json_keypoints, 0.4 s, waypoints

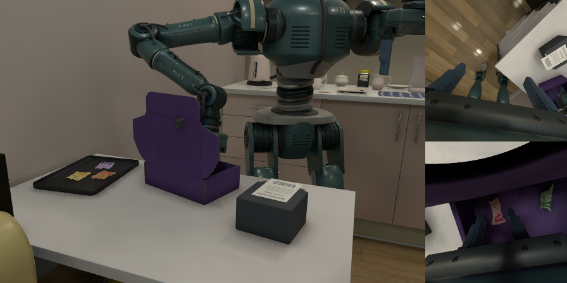R 344 -395 47, 17 -18 -97, -74 -68 -1, 42. L 498 45 331, 0 0 -100, 0 -100 0, 110. Base. Camera 1220 -486 377, -96 14 -26, 14 99 1
{"right": {"points": [323.8, -373.2, 163.3, 367.4, -373.5, 47.3, 321.6, -415.7, 46.9]}, "left": {"points": [498.1, 45.5, 450.7, 498.1, -19.5, 330.7, 498.1, 110.5, 330.8]}, "base": [0.0, 0.0, 0.000]}

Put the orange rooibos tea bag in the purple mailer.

{"right": {"points": [291.4, -388.8, 233.4, 340.8, -383.7, 117.3, 283.2, -436.7, 116.9]}, "left": {"points": [497.9, 45.4, 450.4, 497.9, -19.6, 330.4, 497.9, 110.4, 330.4]}, "base": [-0.4, 0.0, 0.000]}
